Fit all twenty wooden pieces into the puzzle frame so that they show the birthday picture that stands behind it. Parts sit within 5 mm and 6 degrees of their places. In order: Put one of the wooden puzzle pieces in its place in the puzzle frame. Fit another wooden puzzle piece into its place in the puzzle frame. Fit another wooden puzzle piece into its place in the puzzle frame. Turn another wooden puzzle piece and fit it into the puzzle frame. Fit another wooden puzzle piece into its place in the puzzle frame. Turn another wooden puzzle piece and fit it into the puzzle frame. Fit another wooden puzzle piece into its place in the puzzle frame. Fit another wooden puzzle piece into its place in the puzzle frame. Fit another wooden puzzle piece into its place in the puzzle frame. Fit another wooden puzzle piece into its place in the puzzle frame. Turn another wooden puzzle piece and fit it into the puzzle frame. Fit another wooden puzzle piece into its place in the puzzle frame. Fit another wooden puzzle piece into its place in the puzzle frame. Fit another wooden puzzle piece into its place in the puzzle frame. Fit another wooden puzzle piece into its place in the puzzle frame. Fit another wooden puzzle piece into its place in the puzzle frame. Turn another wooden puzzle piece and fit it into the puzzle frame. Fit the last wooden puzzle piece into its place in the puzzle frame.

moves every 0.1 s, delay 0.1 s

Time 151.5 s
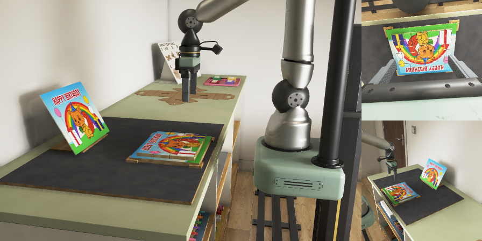C516 R510566548500600500478500402110e592470550

hold
hold
hold
hold
hold
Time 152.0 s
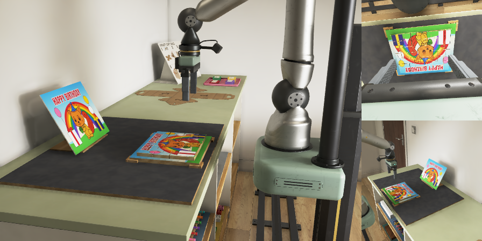C516 R510566548500600500478500402110e592470550

hold
hold
hold
hold
hold
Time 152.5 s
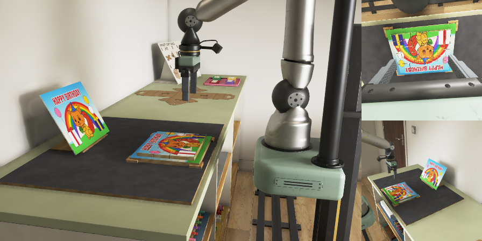C516 R510566548500600500478500402110e592470550

done
